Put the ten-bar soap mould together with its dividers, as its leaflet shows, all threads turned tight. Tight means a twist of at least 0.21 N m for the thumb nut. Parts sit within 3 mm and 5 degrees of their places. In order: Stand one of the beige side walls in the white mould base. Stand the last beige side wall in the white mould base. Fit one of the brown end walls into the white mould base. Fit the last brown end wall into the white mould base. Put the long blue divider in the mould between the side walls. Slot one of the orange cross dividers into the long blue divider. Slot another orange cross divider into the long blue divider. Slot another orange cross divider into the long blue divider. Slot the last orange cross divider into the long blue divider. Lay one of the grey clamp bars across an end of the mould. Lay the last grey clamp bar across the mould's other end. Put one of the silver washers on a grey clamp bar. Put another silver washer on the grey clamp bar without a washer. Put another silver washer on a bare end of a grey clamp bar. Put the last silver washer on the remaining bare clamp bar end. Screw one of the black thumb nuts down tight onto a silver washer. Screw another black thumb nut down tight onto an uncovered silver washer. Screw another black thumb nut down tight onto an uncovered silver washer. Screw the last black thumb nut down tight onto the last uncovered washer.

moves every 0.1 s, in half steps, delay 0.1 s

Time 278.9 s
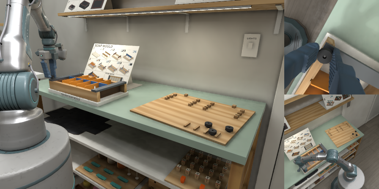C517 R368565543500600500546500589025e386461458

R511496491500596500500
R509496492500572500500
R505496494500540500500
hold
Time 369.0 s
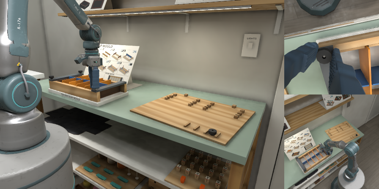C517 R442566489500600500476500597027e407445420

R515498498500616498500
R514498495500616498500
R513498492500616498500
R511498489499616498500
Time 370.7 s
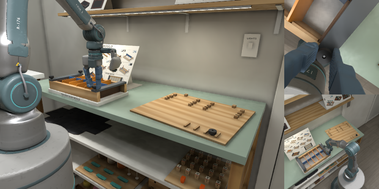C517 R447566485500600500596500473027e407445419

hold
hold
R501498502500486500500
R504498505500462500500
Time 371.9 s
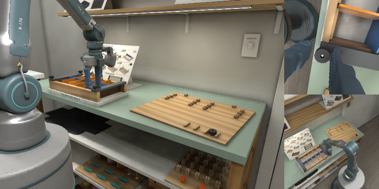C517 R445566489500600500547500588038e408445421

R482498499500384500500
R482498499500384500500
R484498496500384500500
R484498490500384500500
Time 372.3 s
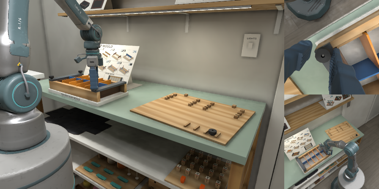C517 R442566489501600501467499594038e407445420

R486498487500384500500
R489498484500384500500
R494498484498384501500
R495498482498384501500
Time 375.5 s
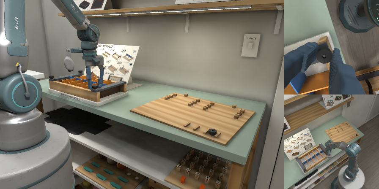C517 R440566485500600500401500488026e405445417

R503498512502616500500
R505498512502616500500
R507498510502616499500
R509498509500616500500
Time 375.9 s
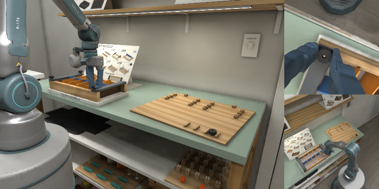C517 R440566487500600501418499557026e406445419

R511498507500616500500
R512498504501616498500
R513498502501616498500
R513498499500616498500
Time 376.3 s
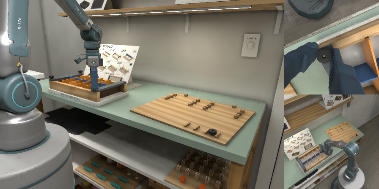C517 R443566489500600501486499599026e407445420

R512498494500616498500
R513498492500616498500
R511498489500616500500
R508498487500616500500
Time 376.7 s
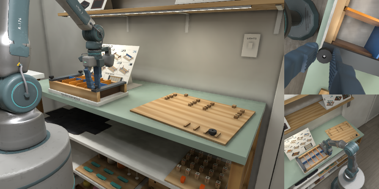C517 R446566488500600501571499571026e408445420

R506498486499616499500
R504498486498616499500
R501498486498604499500
R500498488500584500500
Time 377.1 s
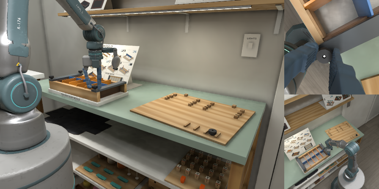C517 R447566486500600501600499507026e408445419

R498498492500556500500
R499498494500528500500
hold
R499498498
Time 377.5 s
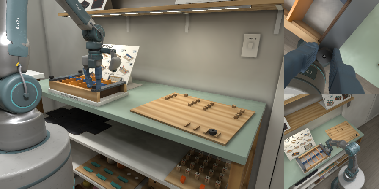C517 R446566485501600501596500473026e407445418

hold
R499498498498498501511
hold
R499498498500500500500
hold
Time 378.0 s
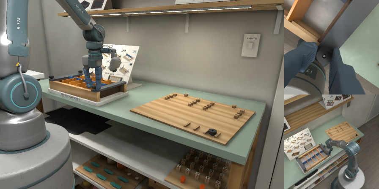C517 R447566485500600500597500474035e408445419

hold
hold
R500498500500486500500
R503498503500462500500
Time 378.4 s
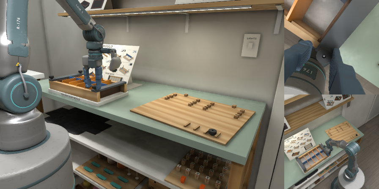C517 R447566485500600500597500477038e408445419

R504498507500432500500
R502498512500406500500
R496498512500390500500
R492498513500384500500
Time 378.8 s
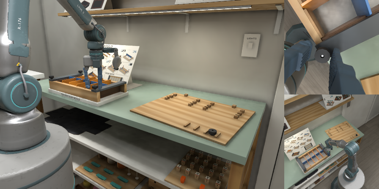C517 R447566487500600500593500536038e408445421

R489498511500384500500
R486498510502384501500
R484498507501384501500
R483496504500384500500
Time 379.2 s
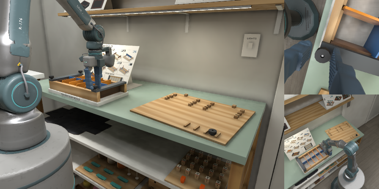C517 R445566489500600500537500593038e408446421

R483496500500384500500
R483498497500384500500
R484498491502384500500
R484498490502384500500
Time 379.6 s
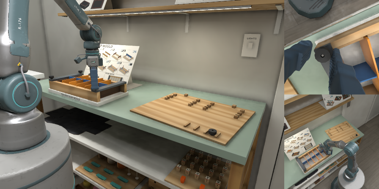C517 R442566489501600501457500590038e407445420

R486498487500384500500
R490498487499384502500
R493498485498384501500
R495498482500384500500
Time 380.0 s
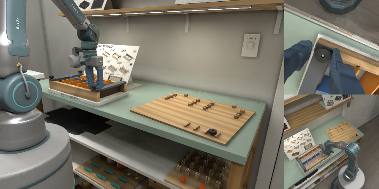C517 R439566487500600501405499530038e406445418

R498498482500384500500
R502498482500384500500
R506498483500384500500
R507498483500384500500
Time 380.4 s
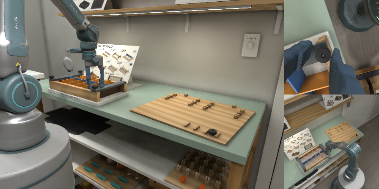C517 R440566484499600501413500450038e405444416

R511498485498384499500
R512498489500384497500
R515498494502384499500
R515498495500384500500
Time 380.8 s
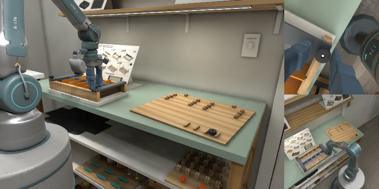C517 R442566482499600501477501403038e405444415

R514498499500396498500
R508498504500414498500
R503498505500444498462
R501498502500474500500
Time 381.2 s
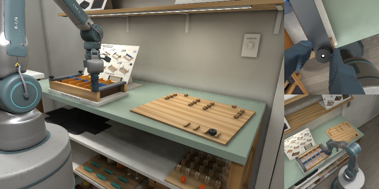C517 R444566482500600500535500406038e406444416

hold
R501496498500500500500
hold
hold
R499496497500514500500
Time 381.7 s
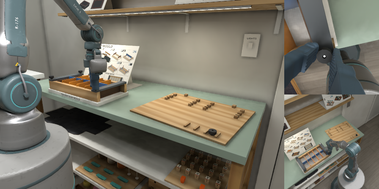C517 R445566483500600500541500409026e406445417

R495496496500538500500
R493496497500568500500
R489496496500596500500
R486498500500612500500
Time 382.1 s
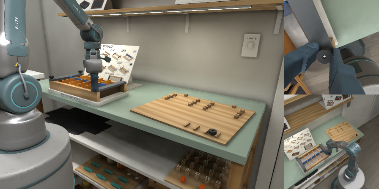C517 R444566482500600500509500400025e406445416

R486498500502616500500
R486498503502616500500
R487498506503616501500
R489498508501616502500
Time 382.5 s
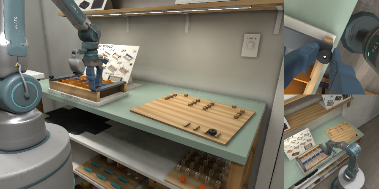C517 R441566483500600500433500426025e405444416

R492498509501616501500
R496498511502616501500
R498498512502616501500
R501498512502616500500
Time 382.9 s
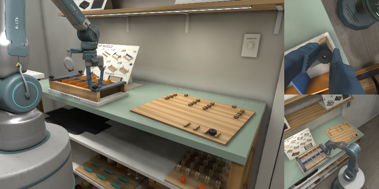C517 R440566485500600500400500498025e406445418

R503498512502616500500
R505498511502616499500
R507498510502616499500
R509498508502616499500
